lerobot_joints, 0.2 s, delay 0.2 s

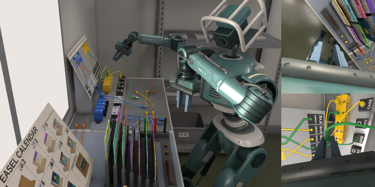R joints 55 97 -53 61 -85 55 62, 388 -790 234, 54 -32 -78, -82 1 -57, 14. L joints 114 47 -81 121 118 -104 -82, 331 165 322, 0 1 -100, 34 -94 -1, 32. Torso joints 381. Base. Camera 785 1030 807, -28 -87 -41, -95 30 2
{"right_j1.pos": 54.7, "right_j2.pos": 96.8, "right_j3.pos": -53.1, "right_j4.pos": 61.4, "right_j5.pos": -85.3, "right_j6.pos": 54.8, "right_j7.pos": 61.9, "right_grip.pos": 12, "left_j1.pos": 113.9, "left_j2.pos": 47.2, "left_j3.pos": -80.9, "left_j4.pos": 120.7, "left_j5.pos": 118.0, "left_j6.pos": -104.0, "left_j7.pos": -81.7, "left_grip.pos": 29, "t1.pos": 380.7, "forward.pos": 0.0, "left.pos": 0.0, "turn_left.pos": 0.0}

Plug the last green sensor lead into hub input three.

{"right_j1.pos": 52.3, "right_j2.pos": 86.4, "right_j3.pos": -51.1, "right_j4.pos": 55.0, "right_j5.pos": -107.8, "right_j6.pos": 49.3, "right_j7.pos": 46.6, "right_grip.pos": 6, "left_j1.pos": 113.8, "left_j2.pos": 47.2, "left_j3.pos": -81.0, "left_j4.pos": 120.6, "left_j5.pos": 118.0, "left_j6.pos": -104.0, "left_j7.pos": -81.7, "left_grip.pos": 29, "t1.pos": 380.8, "forward.pos": 0.0, "left.pos": 0.1, "turn_left.pos": 0.0}
